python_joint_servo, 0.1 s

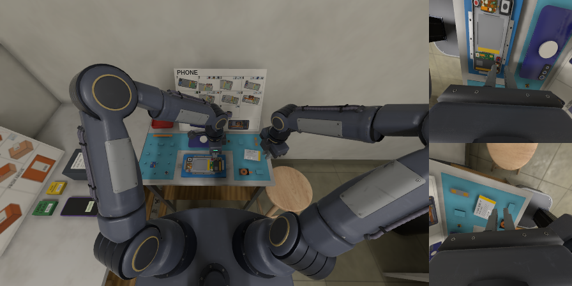R joints 25 22 32 119 -41 52 -76, 381 -218 856, 0 0 -100, -94 -35 0, 13. L joints -20 46 14 101 -34 52 -29, 409 -1 823, -3 0 -100, 100 7 -3, 16. Torso joints 443. Base. Head 0 56. Camera 44 -1 1445, 56 0 -83, 0 -100 0
right.servo_j([0.429, 0.384, 0.562, 2.077, -0.719, 0.912, -1.326])
right.gripper.move(0.013)
left.servo_j([-0.345, 0.799, 0.251, 1.770, -0.600, 0.908, -0.506])
left.gripper.move(0.016)
torso.move(0.443)
base.move(0.000, 0.000, 0.000)
head.move(0.000, 0.977)

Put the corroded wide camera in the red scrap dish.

left.servo_j([-0.380, 0.850, 0.258, 1.763, -0.623, 0.882, -0.509])
